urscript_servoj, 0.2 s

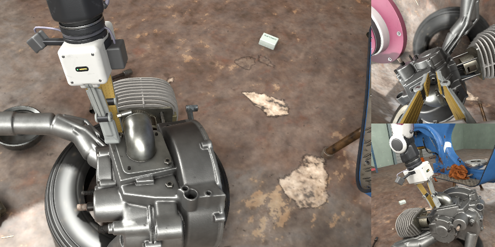R joints 19 109 52 -30 34 103, 422 -223 324, -26 -20 -94, 96 -12 -24, 18. Camera 24 -275 871, 60 -11 -79, -4 -99 10
servoj([0.3400, 1.9049, 0.9068, -0.5175, 0.5848, 1.8004])
rq_move(223)

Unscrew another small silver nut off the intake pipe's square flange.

servoj([0.3538, 2.0096, 0.6220, -0.3376, 0.8348, 2.1072])
rq_move(242)
